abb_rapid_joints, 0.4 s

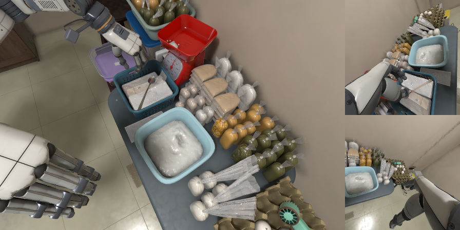R joints 130 -5 -86 53 -90 95 -122, 478 80 431, 0 0 -100, 100 0 0, 96, tips 15 -12 123, 21 106 124, 4 106 125, -13 107 122, -28 104 102. L joints 44 98 -30 98 94 -66 6, 411 444 239, 0 0 -100, -100 -3 0, 20, tips 15 -29 124, 24 -65 126, 6 -64 125, -10 -40 66, -21 -39 59. Torso joints 399. Camera 652 69 712, -11 46 -88, 96 29 3
T_ROB_R: MoveAbsJ [130.3,-4.7,-85.7,52.7,-89.8,95.2,-122.4], vmax, fine, tool0;
T_ROB_R: g_MoveTo 96.0;
T_ROB_R: Set_thumb [14.9,-12.0,123.1];
T_ROB_R: Set_index [21.1,105.6,124.2];
T_ROB_R: Set_middle [3.9,106.3,125.3];
T_ROB_R: Set_ring [-12.6,106.7,121.6];
T_ROB_R: Set_little [-28.2,104.4,102.2];
T_ROB_L: MoveAbsJ [44.5,98.0,-30.3,98.1,94.0,-66.4,6.2], vmax, fine, tool0;
T_ROB_L: g_MoveTo 20.3;
T_ROB_L: Set_thumb [15.2,-29.2,124.3];
T_ROB_L: Set_index [23.8,-64.6,125.6];
T_ROB_L: Set_middle [6.2,-64.3,125.3];
T_ROB_L: Set_ring [-10.3,-40.3,66.1];
T_ROB_L: Set_little [-21.3,-39.1,59.4];
Set_torso [399.3];

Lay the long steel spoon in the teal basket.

Stop;
